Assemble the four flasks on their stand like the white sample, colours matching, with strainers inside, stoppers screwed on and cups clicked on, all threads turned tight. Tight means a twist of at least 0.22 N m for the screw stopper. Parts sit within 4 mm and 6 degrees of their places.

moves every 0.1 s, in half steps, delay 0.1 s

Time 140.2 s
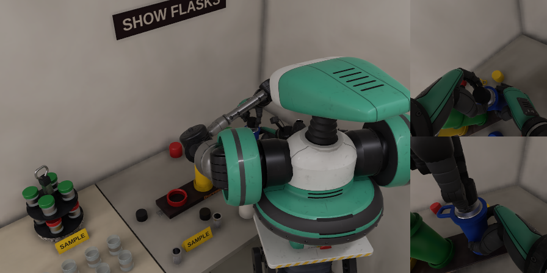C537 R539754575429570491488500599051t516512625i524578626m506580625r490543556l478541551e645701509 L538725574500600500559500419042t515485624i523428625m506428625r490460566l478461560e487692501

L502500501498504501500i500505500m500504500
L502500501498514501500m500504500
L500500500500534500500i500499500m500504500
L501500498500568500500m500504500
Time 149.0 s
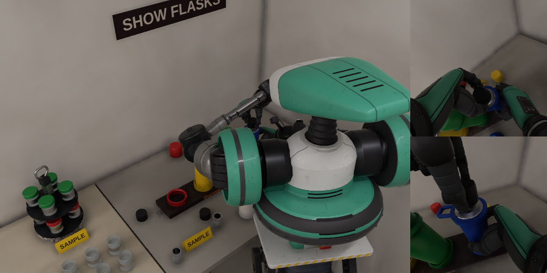C537 R539754575429570491488500599051t516512624i524578625m507580625r490543556l478541551e645701509 L539726574500600500551500414038t515485624i524432626m506434625r490460566l479461559e484692499

L500502500498606499500t501484498i499510498m500504498r500500498l500499498e425490465
L501500498501614498500t501476495i498514496m500506497r500500497l501500497
L501500498501614498500t502476495i498515496m500508497l501500497
L502500499501610498500t502476495i498518495m499509497r500500497l501499497
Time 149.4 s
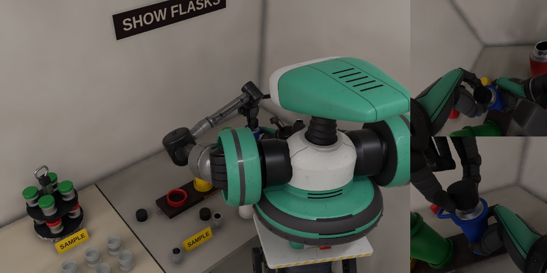C537 R539754575429570492488499599051t515512624i524578625m507580625r490543556l478541551e645701509 L539726574500600499480499402034t515482624i524432626m506436625r490460564l479461557e471690493

L502500499501608498500r500500497l500500498
L501500498499608498500l500500498
L500500500498610499500r500500497l500500498
L500500500498614499500
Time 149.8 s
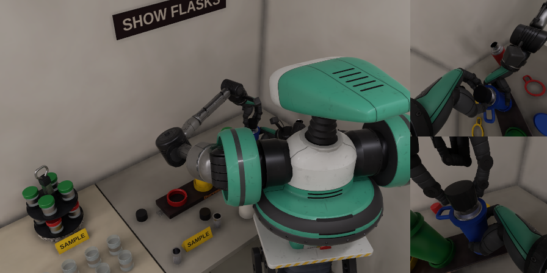C537 R539754575429569492488499599051t515512624i524578625m507580625r490543556l478541551e645701509 L539726574500600500418500443033t514482624i524432626m505436625r490460561l479461554e473688495

L502500499501612498500
L502500499501606498500r500499498l500499498
L501500498500592500500
L501498498499556502500t503480496i498516496m500507498
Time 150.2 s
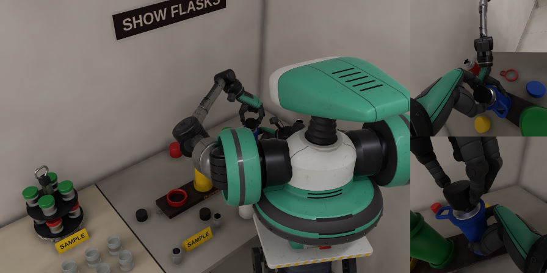C537 R539754575429569492488499599051t516512624i524578625m507580625r490543556l478541551e645701509 L539726574500600500400500508033t514482624i524432626m505436625r491460558l479460553e485684503

L499498498499522502500t503483497i498514496m501505498r499499499l500499499
hold
Lt503480496i497515495m500506497r499499499
Lt502485497i498511497m500505498
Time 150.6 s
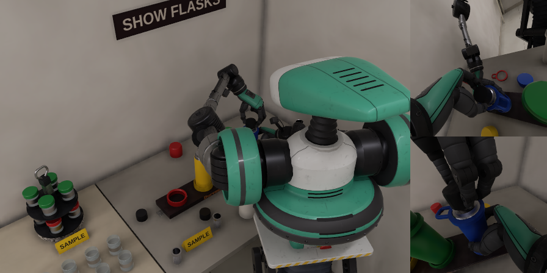C537 R539754575429569492487499599051t516512624i524578625m507580625r490543556l478541551e645701509 L539726574500600500406500533033t514483624i524432626m506436625r490459557l478459551e495680507

L499500502500496500500t501495500i500503500m500501500
L499500502500494500500t500501500i501499500m500499500r500500501
Lt500501500i500498500m500499500
L498500499502486501500t500502500i500498500m500498500
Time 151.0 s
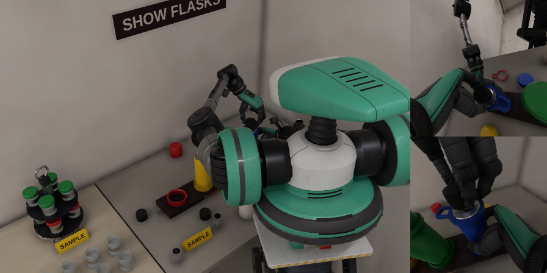C537 R539754575429569491487499599051t516512624i524578625m507580625r490543556l478541551e645701509 L539726574500600499405500531036t514484625i525431626m506435625r490458557l478459551e494680507

L498500499502452501500t500502500i500498500m500498500e433526473
L498500499499416502500t501505500i500493500m500492500r500501501l500501501
L498500499500396500500t501507500i500488499m500485499r501502503l500501503
L498500499501388498500t501494500i499504499m500498500r500501509l501502509
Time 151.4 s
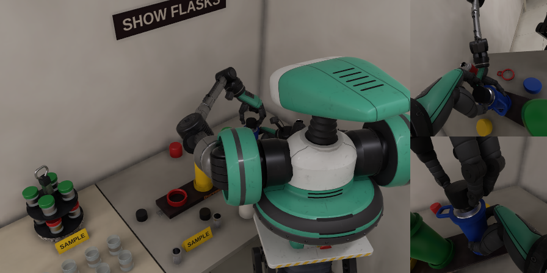C537 R539754575429570491488500599051t516512624i524578625m507580625r490543556l478541551e645701509 L539726575499600500400499491046t514487624i524425626m506427626r490459558l478459552e479686499

L501500498501388498500m500499500
L502498499501390498500i499506500m500499500e464524465
L502498501502392499500t500494500i500499500m500497500l500500501
L502498501502398499500t500499500i500501500m500501500
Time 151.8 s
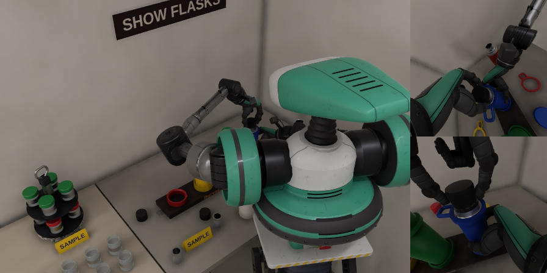C537 R539754575429570491488500599051t516512624i524578625m507580625r490543556l478541551e645701509 L538726574499600499429499430041t515482625i524428626m506424625r490460566l479461560e470689493

L500498500500430500500t501493499i500506499m500506499r500500499l500500499
L499500502500470500500t502485497i499512498m500510498r500500497l500500497
L499500502t503477494i498514497m500511497l501500497
Lr500500497
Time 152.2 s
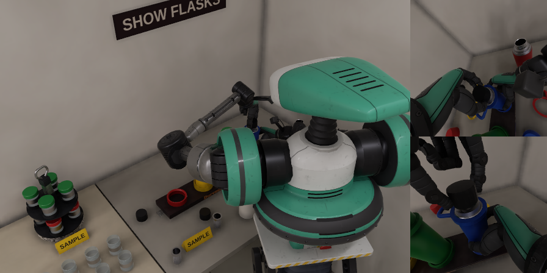C537 R539754575429570491488500599051t516512624i524578625m507580625r490543556l478541551e645701509 L539726574500600500471500404037t514479624i525428626m506428624r490460565l479461559e471692492

Lt503482496m500505499r500500497l501499497
L500500500500504500500t503484496m500504499
L500500500500536500500r500500497
L500500500499576502500i498512497r500499497l500500498
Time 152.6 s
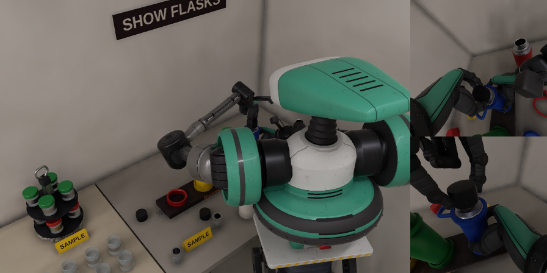C537 R539754575429570491488500599051t516512624i524578625m507580625r490543556l478541551e645701509 L539726574500600500468500405035t515479624i524428626m506430624r490460561l479460555e471691492

L500500500500602500500t502483496i498513497l500500498
L500500500499608498500t502480496i498514497m500505499r500499497l500500498
L500500500499612498500t502477494i498516496m500507498l500499498
L501500498500614500500r500499498
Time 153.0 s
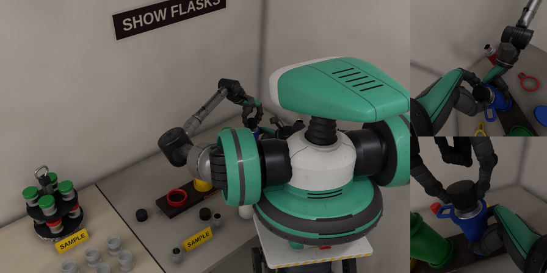C537 R539754575429570491488500599051t516512624i524578625m507580625r490543556l478541551e645701509 L538726574500600499410500457034t515478624i524428626m506430624r490459557l479460552e474689496

L502500499500610500500
L502500499500604500500r500499499l500499499
L501500498501582498500r499499499e587448547
L499498498500544500500t502480495i499515496m500506498
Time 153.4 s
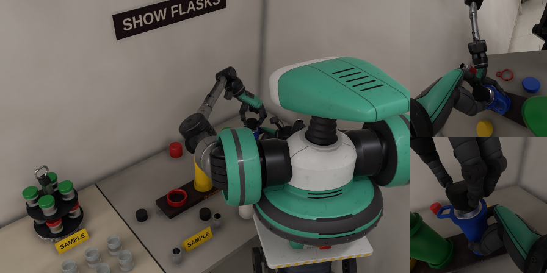C537 R539754575429570492488499599051t516512624i524578625m507580625r490543556l478541551e645701509 L539726574500600499402500522034t515478624i524428626m506430624r490458556l478458551e488684504

L496498499t502485496i499513497m500504499
hold
L498498499502500501500r500499500
Lt503484497
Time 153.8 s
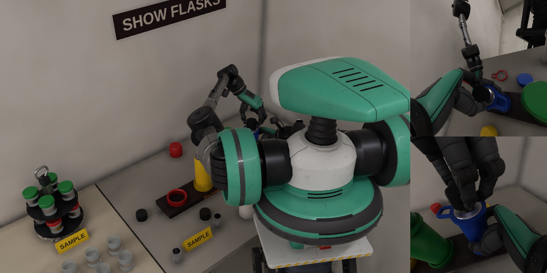C537 R539754575429570492488499599051t516512624i524578625m507580625r490543556l478541551e645701509 L539726574500600499405500533035t514479624i525429626m506430624r489457556l478458551e494679507

hold
Lt501491499i499507499m500502500
L498500499500496500500t500499500i500501500m500501500r500501500
Rt501537490i498483497m499485497 Lt500501500i500499500m500499500
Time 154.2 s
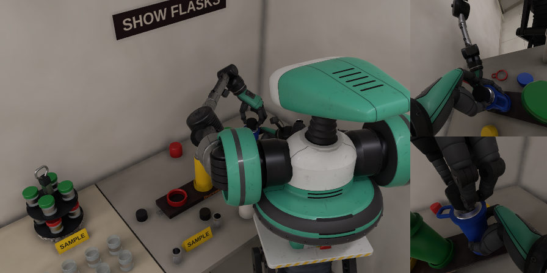C537 R539754575429570491488499599051t516512624i524578625m507580625r490543556l478541551e645701509 L539726574500600500405500532036t514480624i525428626m506429624r490457556l478458551e493679507

L498500499500496500500t500501500i500498500m500498500
L500500500499478502500t500502500i500498500m500498500
L499500502499440502500t500503500i500498500m500497500
L498500501500408500500t501507500i500492500m500492500r500501502l500501501
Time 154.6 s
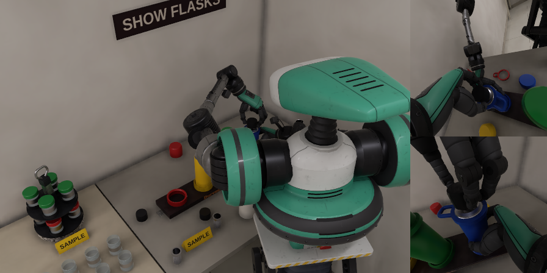C537 R539754575429569491488500599051t515513624i524579625m506580626r490543556l478541551e645701509 L539726575499600500401499513041t514482624i525425626m506426625r490458556l478458551e487683504

L498500499501392498500i499493499m500491500r500502506l501502505
L501500498501388498500t501504500l500502504
L502500499501390498500i499499500m500498501l501501506e445520458
L502500501501392498500m500501501r500500502
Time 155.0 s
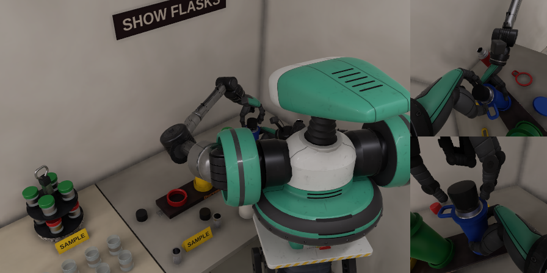C537 R539754575429570491488500599051t515513624i524579625m506581626r490543556l478541551e645701509 L538726574499600499420499440054t515487624i524419625m506418625r490460562l478460555e471689494

L502498501500392500500r500500502l501501504e492516485
L500498500500390500500t500496500i500503500m500502500r500500504
L499500502502388501500t500495500i500505500m500505500
L499502502500388500500t500495500m500505500l500500501
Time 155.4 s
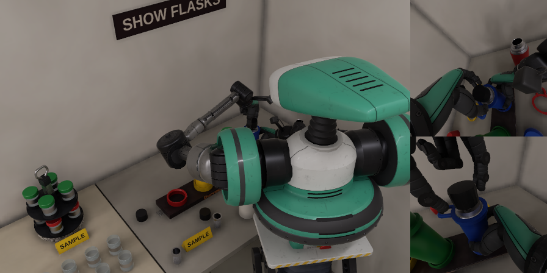C537 R539754575429570491488500599051t515513624i524579625m506581626r490543556l478541551e645701509 L538726574501600500485500401049t515485624i524421626m506420626r490460565l479461559e472692493

Rt503535491m500483496 L502500501499400502500t500496500i500506500m500505500
L502498501499416502500t500496500i500506500m500505500
L500498500499450502500t500496500i500506500m500505500
Lt501501500i500506500m500505500
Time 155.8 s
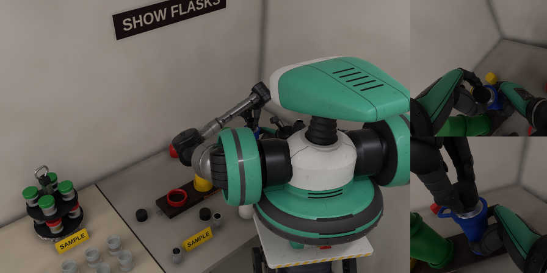C537 R539754575429570491488500599051t515513624i524579625m506581626r490543556l478541551e645701509 L539726574501600500539500408040t514482624i524428626m506426626r490460566l479461560e481693497

Li500502500m500506500
Lt501501500m500505500
Lm500506500
L502502501499506502500t501492499i499505499m500503499
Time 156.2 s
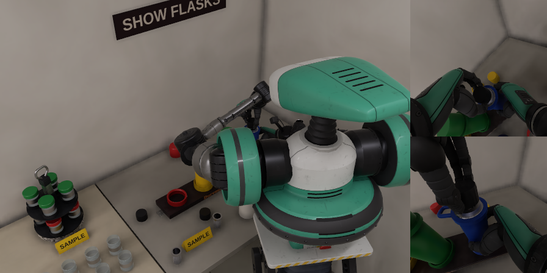C537 R539754575429570491487500599051t515513624i524579625m507581626r490543556l478541551e645701509 L538726574500600500542500409038t514484625i524430626m506432626r490460566l479461560e483693498

L502502501500532500500t502480496i499511497m500507496r500500497l501499498e474494491
L501502498498564499500t503470493i498515496m499512495l501500497
L499502498498590499500t503467490i498517495m499514494r500500497l501500497
L499500498500606500500t502466489i498518494m499515494r500500497l501500497
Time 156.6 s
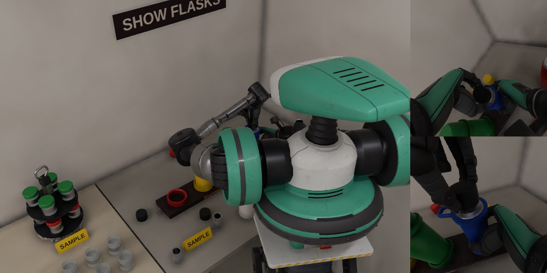C537 R539754575429570491488500599051t515513624i524579625m507581626r490543556l478541551e645701509 L539726574500600499513499401034t515481624i524431625m506433625r490460564l479461558e479692496

L501500498501610498500r500500497
L501500498499610498500t502467490i498519494r500500497l500500498
L500500500499608498500t502468490r500500497l500500498
L500500500501606498500
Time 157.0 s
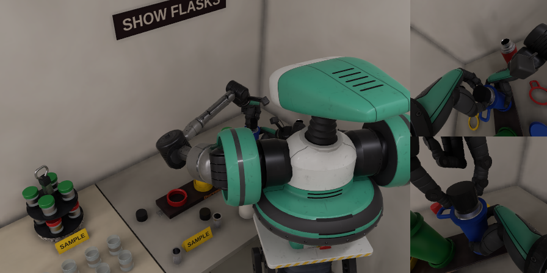C537 R539754575429570492488499599051t515513624i524579625m507581626r490543556l478541551e645701509 L539726574499600499440499420033t515480624i524431625m505433625r490460560l479461555e470691492

L502498501501576498500r500499497l500499498
L502498499501534498500
L501498498
Lr500499499l500499499
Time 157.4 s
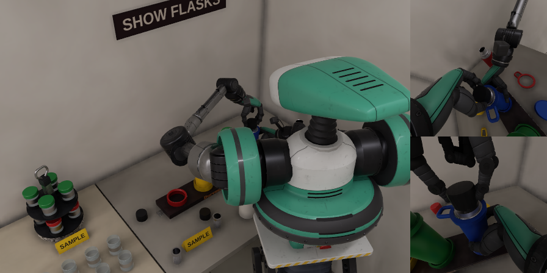C537 R539754575429569491488499599051t515513624i524579625m507581626r490543556l478541551e645701509 L539726575500600500412500452033t514480624i524431625m505433625r490459557l479460552e473689495

L499498498500502500500
L500498500500524500500
L500498500500550500500r499499499l500499499
L502498501498544499500
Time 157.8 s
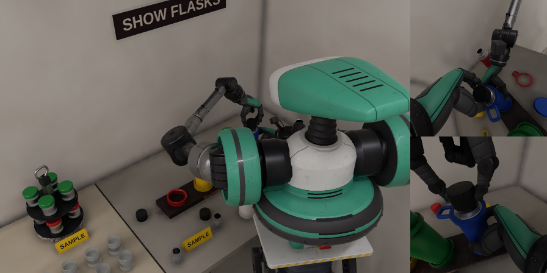C537 R539754575429570492488499599051t515513624i524579625m507581626r490543556l478541551e645701509 L539726574500600500408501462033t514480624i524431625m505433625r490458557l478459552e474689495

L502498499498522499500
L501498498
hold
hold
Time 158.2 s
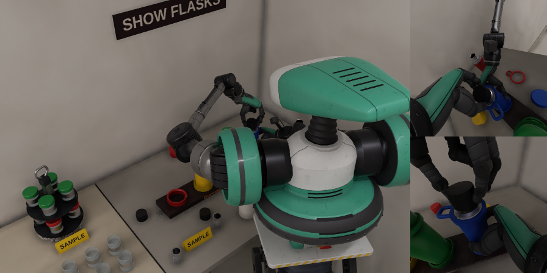C537 R539754575429569492488499599051t515513624i524579625m507581626r490543556l478541551e645701509 L539726574501600500403501476033t514480624i524431625m505433625r489458556l478458551e478688498

L500498500499522502500
L500498500501552502500
L500498500500568500500
L500498500500570500500
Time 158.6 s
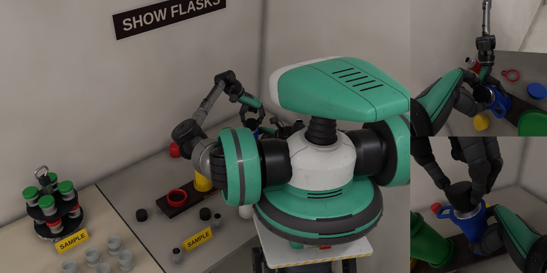C537 R539754575429570492488499599051t515513624i524579625m507581626r490543556l478541551e645701509 L539726574500600500400500499033t514480624i524431625m505433625r489458556l478458551e482687501

L501498498500550500500
hold
hold
hold
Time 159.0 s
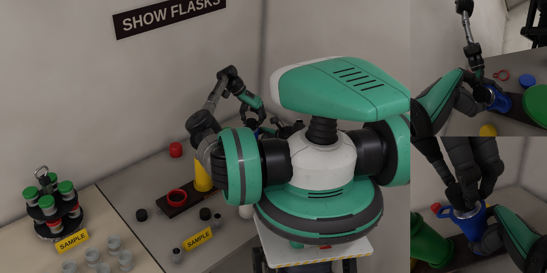C537 R539754575429569491488499599051t515513624i524579625m507580626r490543556l478541551e645701509 L539727574500600500404500527033t514480624i524431625m505433625r489458556l478458551e492682506

Lt502472492i497517495m500512495r500499500
L500498500500498500500t501488498i499507499m500505499
L500498500500496500500t500501500i500499500m500499500r500501500
L500498500500488500500r500501500
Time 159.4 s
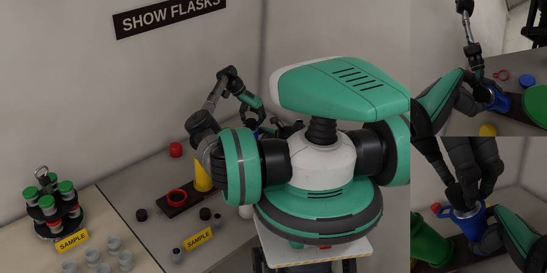C537 R539754575429570491488499599051t515513624i524579625m507580626r490543556l478541551e645701509 L539726574500600500404500526034t514481624i524430626m505433625r490457556l478458551e492682506

L498500501499454502500t501501500i500498500m500499500e443520474
L498500501499416502500t501501500i500498500m500499500
L496500499500394500500t501504500i500496500m500496500
L499500498502386499500t501507500i500490499m500489499r500502503l500501501
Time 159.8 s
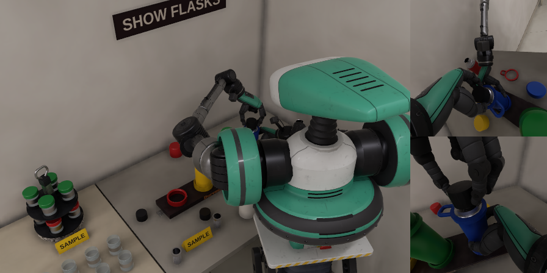C537 R539754575429570491488500599051t516513624i524579625m507581626r490543556l478541551e645701509 L539726575499600499401499486040t514483624i524427626m505429626r490458556l478458551e482685501

L501500498500388500500t501505500i500491499m501488499r500501506l501502505
L502500499501390498500t501496500i499503500m501500500r500501509l501503509e471522469
L502500501501390498500t500492500i499505500m501504500r500500507
L502500501502388501500t500493500m500505500
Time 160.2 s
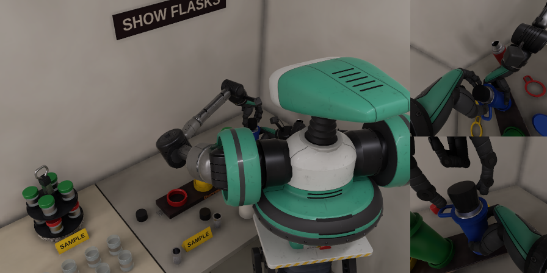C537 R539754575429570491488500599051t515513624i524579625m507581626r490543556l478541551e645701509 L539726574500600499440499420049t515485624i524422625m506421625r490460564l479461558e470690493

L501498502502392501500t500495500i500505500m500505500
L502500501502400501500t500496500m500505500
L500500500500432500500t500501500i500504500m500505500
Li500499500m500505500
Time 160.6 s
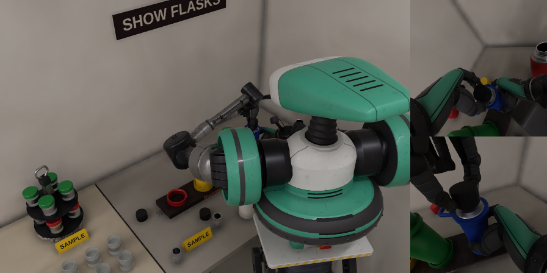C537 R539754575429570491488500599051t515513624i524579625m507581626r490543556l478541551e645701509 L539726574501600501512500401038t514481625i524427626m506428625r490460566l479461560e477694495

Lm500505500
Lm500505500
L500500500t501496500i500502500m500501500
L502500501499502502500t502486498i499507499m500504498r500500498l500499498
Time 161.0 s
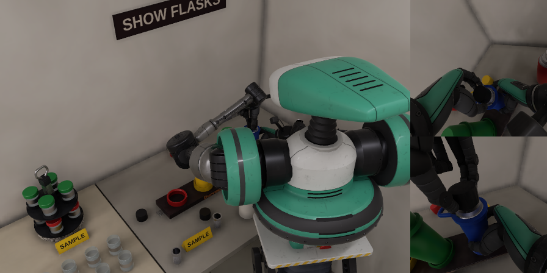C537 R539754575429570491488500599051t515513624i524579625m507581626r490543556l478541551e645701509 L538726574501600500514500401038t514482625i524426626m506432626r490460566l479461560e477694495

L502500501499534502500t502482496i499509498m500506497r500500497l501500497
L502500499498578499500t502483496m500508497l501499497
L499500498498606499500t501480496i499509498m500509497r500500497l501499497
L498500499501614498500t501478494i499512497m500511496r500500497
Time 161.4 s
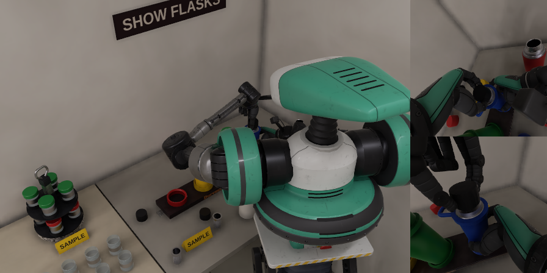C537 R539754575429570491488500599051t515513624i524579625m507580626r490543556l478541551e645701509 L539726574499600499469499405034t518479624i523428625m506432625r490460563l479460557e472693492

L500500500501614498500t498475493i499514497m500512496l500500498
L502498501501610498500t498471491i499516496m500514495r500500497l500500498
L504498499501580496500t496469489i499518495m500514494l500500498
L505498497501540496500t492469489r500499497l500499498
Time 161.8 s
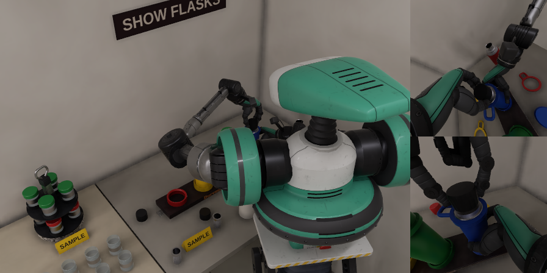C537 R539754575429570492488499599051t517512624i524578625m506579625r490543556l478541551e645701508 L538726575499600500418499443032t524478624i522427625m506434625r490460560l479460554e472691493

Rm500486498 Lt488469489m500512495l500499498
Lt488470490i500520495r500499498l500499498
L501498496498504499500t494473490r500499498
L501498498498524499500
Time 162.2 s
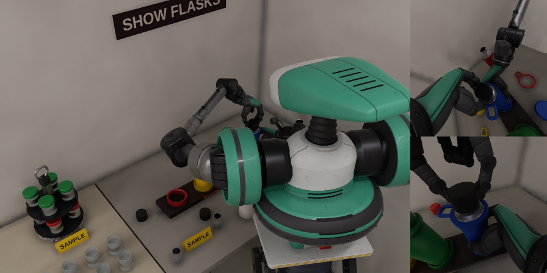C537 R539754575429570493489499599051t517511624i524577625m507579625r490543556l478541551e645702508 L539726575500600500413501451029t516475624i523427625m506435624r490459557l478459551e473690494

L501500498498552501500
L503500497500550500500t503475491i498524493m500509497r500498499
Rt502538491i498487498 L503500497500526500500t510482494i498518495m500507498l500499500
Li498513497m499508498
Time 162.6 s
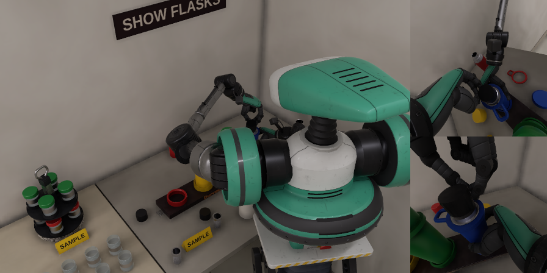C537 R538754574428569492487498599052t514510624i524575625m507579625r490543556l478541551e645702508 L539726575500600501403500475000t509455617i523442622m506445621r490457556l478459551e478689498

Lt508487495i498510497m499510497
Lt508486495i498511497m499511497
L501494498t506492497i499506498m500507497r500501501l501501501
Rt505538491 L500484500t504502502i500500501m500501499r500502504l501502503
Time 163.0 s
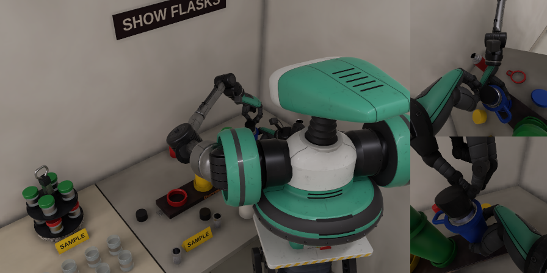C537 R538754574428569492487498599052t513510624i524575625m507579625r490543556l478541551e645702508 L539726574500600500403500476000t512453618i522445623m506445623r490457556l478458551e478689498

L500470500t503518506i501490502m501489502r500501506l501502505
Rt504534494i498488498m499488498 L501458498t503527506i501482502m500482502r500502506l501502507
Rt501516498i499495499m499494499 L501456498t504537505i501478502m500479502r500501503l500501505
Rt499500500i500500499m500499500 L501462498t506539500i501479500m500480500r500500502l500501503e496478507
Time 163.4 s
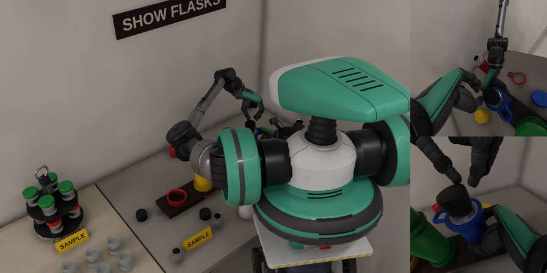C537 R539754575429570492488499599052t514511624i524576626m507580626r490543556l478541551e645702508 L539720574500600500403500476024t513471624i523432625m506432625r490459562l479461557e478687499

Rt498498500i500499500m501500500 L502472501t502519499i500486500m500486500r500500502
Rt498497500i500501500m501501499 Lt499504499
Rt499498499m500502499 L498496499t500495500i500498500r500500502
Rt500497500i500503500m500504500 Lt499496501r500500502
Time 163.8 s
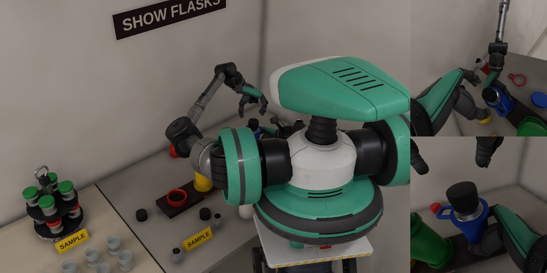C537 R539754575429570491488500599057t514508624i524578625m508581625r490543556l478541551e645701509 L539715574500600500403500476065t516495624i523415625m506415625r490459564l479461559e477684499

Rt501496500i500509500m499507500r500498503l500499504
Rt501501500i499507499m499503500r500497504l500499503 Lt499499500
Rt501499500i499508500m499505500r500498506l501498506
Ri500503500m500502500r500500504l501500503
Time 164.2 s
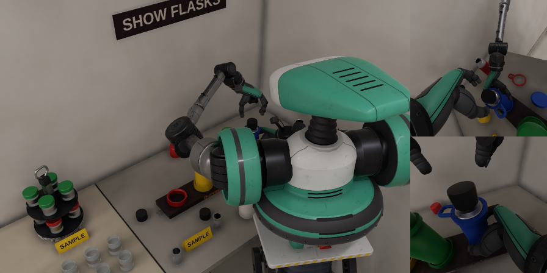C537 R539754575429570491488500599065t514506624i524586625m507586625r490541559l478540554e645701509 L539715574500600500403500476062t515492624i524415625m506415625r490459566l479461559e477684499

Rm500502500r500500503l500500503
Rr500500502l500500502
Rr500500502
Rr500500502
Rt500501500r500500502l501500501
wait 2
